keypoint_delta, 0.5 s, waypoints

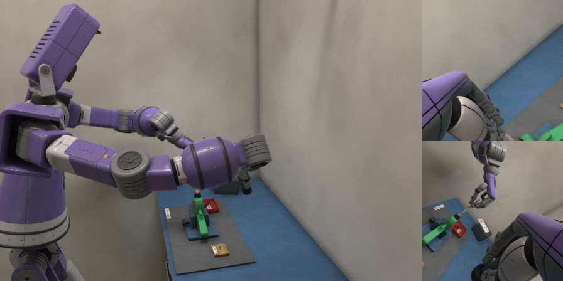R 79 456 1057, 18 91 38, -33 -31 89, 5, tips 15 35 124, 23 56 125, 7 56 125, -10 43 57. L -78 533 1351, 4 100 -3, -100 4 -2, 0, tips 15 -38 124, 24 -54 126, 7 -52 125, -10 -42 59. Base. Camera 771, -1 29 96, 100 4 0

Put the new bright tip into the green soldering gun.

R500500500498498505502501495t499507498i499498500m499496498r500500500 L500505500505499500496500500t501495498i500502499m500502500r500500500
